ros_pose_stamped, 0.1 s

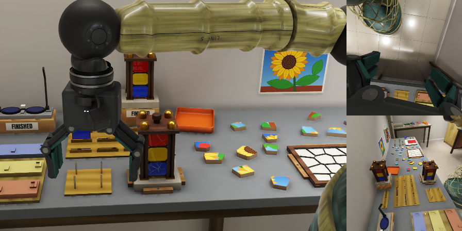R 324 427 1030, 0 0 -100, 0 100 0, 112. Base. Camera -352 304 1426, 92 0 -40, 2 -100 3
pose: {position: {x: 0.3238, y: 0.4269, z: 1.0303}, orientation: {x: 0.000, y: 1.000, z: 0.000, w: 0.002}}
gripper: {position: 0.1120}
base: {forward: 0.0000, left: 0.0000, turn_left: 0.000}

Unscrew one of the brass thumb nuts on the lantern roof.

pose: {position: {x: 0.3271, y: 0.4274, z: 1.0289}, orientation: {x: 0.000, y: 1.000, z: 0.000, w: 0.000}}
base: {forward: 0.0340, left: 0.0005, turn_left: 0.035}
